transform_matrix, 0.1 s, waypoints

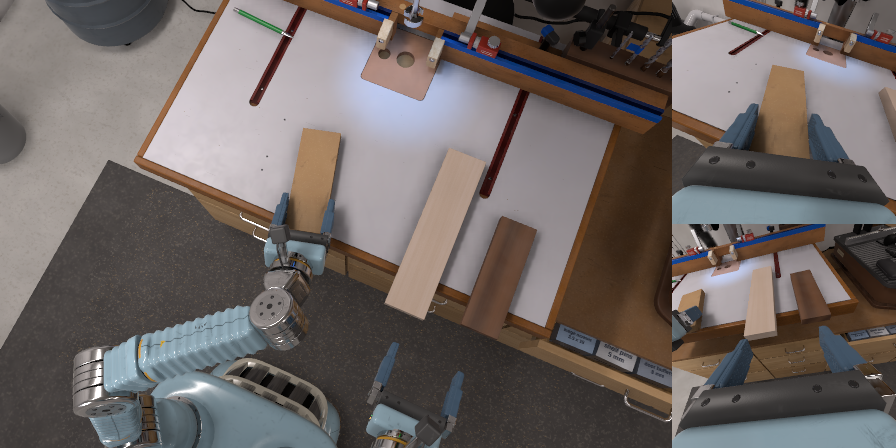R 406 -276 1078, 88 -1 -47, -1 -100 0, 94. L 580 0 1027, 88 23 -41, 25 -97 0, 69. Camera 357 -171 1952, 22 12 -97, 40 -92 -2
right matrix: 0.466 -0.009 0.885 0.406 -0.007 -1.000 -0.006 -0.276 0.885 -0.003 -0.466 1.078; gripper: 0.094
left matrix: 0.394 0.249 0.885 0.580 0.106 -0.968 0.226 0.000 0.913 0.005 -0.407 1.027; gripper: 0.069

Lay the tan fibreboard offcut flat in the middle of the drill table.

right matrix: 0.466 -0.009 0.885 0.406 -0.007 -1.000 -0.007 -0.275 0.885 -0.003 -0.466 1.078
left matrix: 0.396 0.248 0.884 0.580 0.099 -0.969 0.227 0.001 0.913 -0.002 -0.408 1.027; gripper: 0.047
